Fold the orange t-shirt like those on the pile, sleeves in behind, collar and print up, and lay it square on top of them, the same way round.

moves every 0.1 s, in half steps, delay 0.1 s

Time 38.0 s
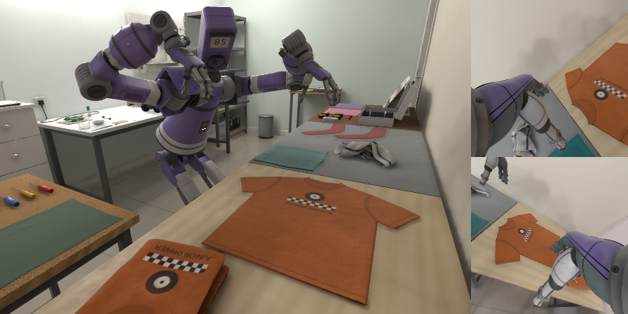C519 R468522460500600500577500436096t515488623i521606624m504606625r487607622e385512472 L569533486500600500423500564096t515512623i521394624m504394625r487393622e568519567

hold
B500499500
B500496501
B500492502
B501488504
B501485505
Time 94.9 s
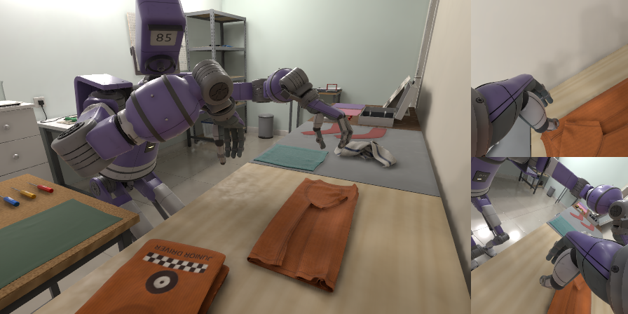C519 R492557414500600500530500595036t515522624i521573625m504572625r487572622e422538380 L567558436507598479417517552036t515478624i521428625m504427625r487427622e527528532

L432514450479514537500e499510487
L427508446478514541500e498510484
L421502443476514544500e497512480
L418492442475512548500e497512481
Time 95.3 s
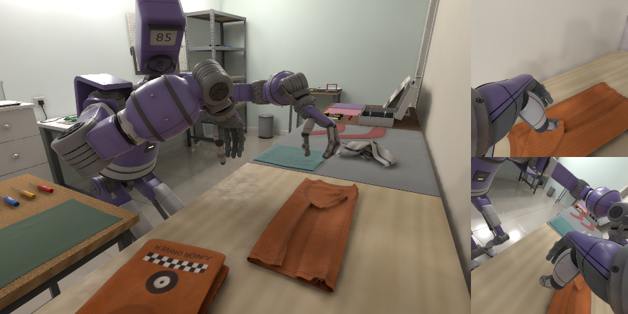C519 R492556414500600500530500595036t515522624i521573625m504572625r487572622e422538380 L550560424476591465420502560036t515478624i521428625m504427625r487427622e526531528

L413484442471510553500e497516480
L415472443469508557500e496518477
L419460444468506560500e495518479
L422450446467504567500e494518476
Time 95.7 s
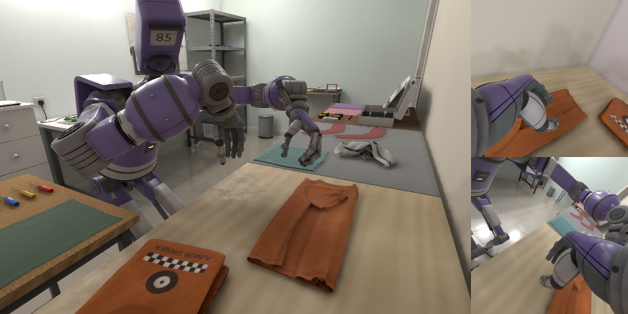C519 R492556414500600500530500595036t515522624i521573625m504572625r487572622e422538380 L531555411443566451427486567036t515478624i521428625m504427625r487427622e525534523

L434440448468502571500e493520474
L446430451466498575500e493518474
L461428452467494577500e491522473
L478426457471490579500e491522475
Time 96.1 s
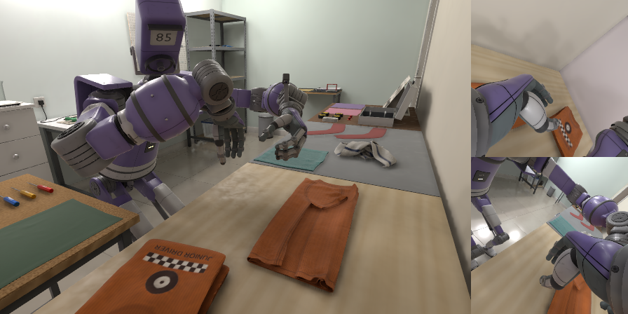C519 R492557414500600500530500595036t515522624i521573625m504572625r487572622e422538380 L517540399421517441439468572036t515478624i521428625m504427625r487427622e524538518

L496428460473488584500e489524474
L515436463478486584500e488524471
L531446460479480582500e485524466
L545456455482474579500e482520463
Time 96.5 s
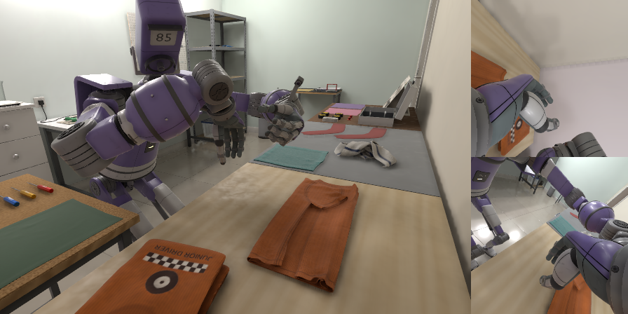C519 R492557414500600500530500595036t515522624i521573625m504572625r487572622e422538380 L517525392430467436454452575036t515478624i521428625m504427625r487427622e522541513

L555474453487468577500e480518462
L558498452494466575500e478516457
L559524452505464575500
L571544461516460579500
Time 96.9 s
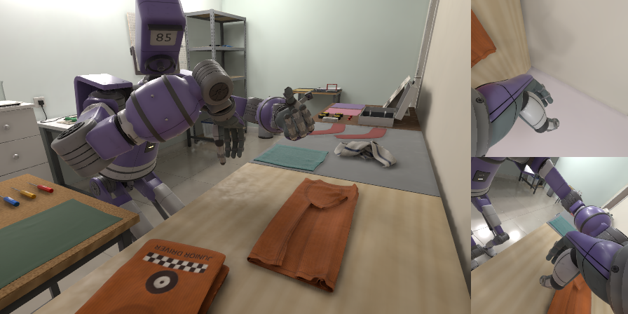C519 R492557414500600500530500595036t515522624i521573625m504572625r487572622e422538380 L532519381480431430471436571036t515478624i521428625m504427625r487427622e517545503

L582552478522454582500e485490468
L583558496529450580500e488482471
L567568511532454577500
L554576527531454585500
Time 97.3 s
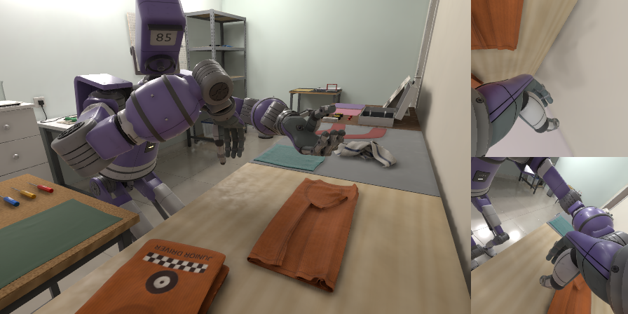C519 R492557414500600500530500595036t515522624i521573625m504572625r487572622e422538380 L548529377533444424491418556036t515478624i521428625m504427625r487427622e515544498

L539580543518452602500e494474487
L526572555503448613500e501474496
L509558555493450611500e506478502
L494550549491452604500e505482504
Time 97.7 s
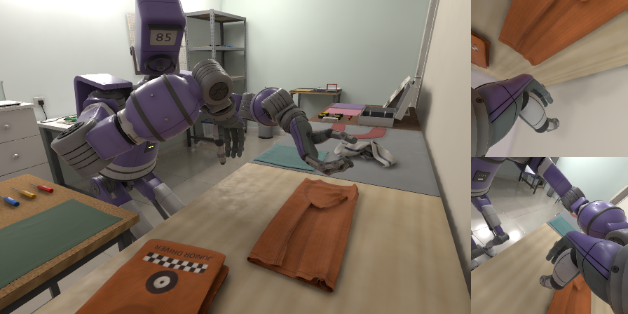C519 R492557414500600500530500595036t515522624i521573625m504572625r487572622e422538380 L559549387582504443539424552036t515478624i521428625m504427625r487427622e514538496

L482538547492452598500e506482502
L470532544496452593500e505484504
L463522539499456585500e503484503
L456512534501460580500e503484503
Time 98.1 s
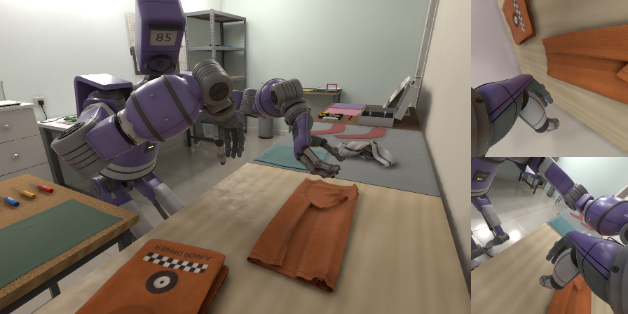C519 R492557414500600500530500595036t515522624i521573625m504572625r487572622e422538380 L555558397578552467558458570036t515478624i521428625m504427625r487427622e515536497

L453506531503462574500e502486505
L454502529506464567500e501492503
L456492526507470559500e501490503
L459490523507474552500e501490503
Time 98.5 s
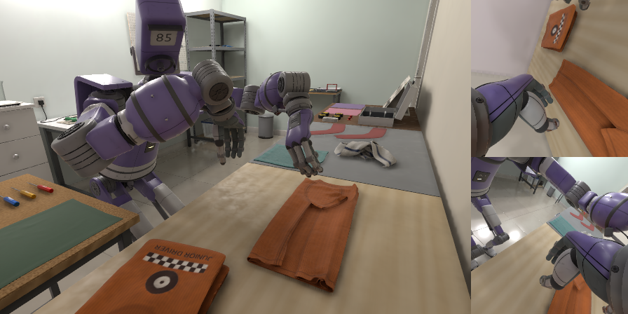C519 R492557414500600500530500595036t515522624i521573625m504572625r487572622e422538380 L543561405543590487549489587036t515478624i521428625m504427625r487427622e516532498

L462488521508476546500e503490508
L467488517508480540500
L473488515507484533500
L479488511505488526500
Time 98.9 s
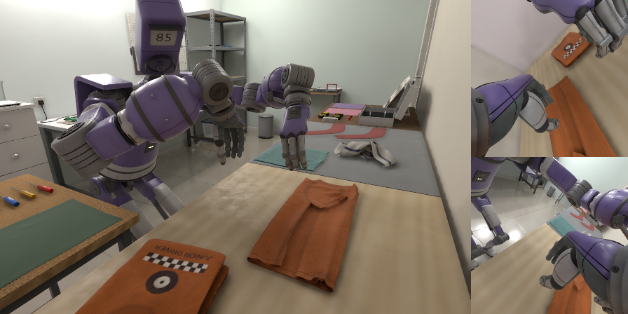C519 R492557414500600500530500595036t515522624i521573625m504572625r487572622e422538380 L534558409513599497536498593036t515478624i521428625m504427625r487427622e516531499

L484490509505492519500
L489494506503494514500
L492496503
hold
